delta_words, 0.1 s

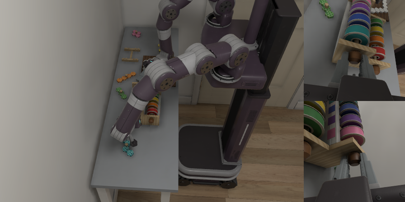R -61 1007 1023, -62 16 -77, -27 -96 2, 24. L -81 1005 801, 18 56 81, 98 -20 -8, 24. Base. Camera 1106, 0 75 66, 100 0 0

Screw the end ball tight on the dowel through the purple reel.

R left 1 up 1 near 1 tipnear 1 tipright 19 close 5 L right 1 up 1 away 1 tipaway 2 tipleft 26 close 5 B500500500
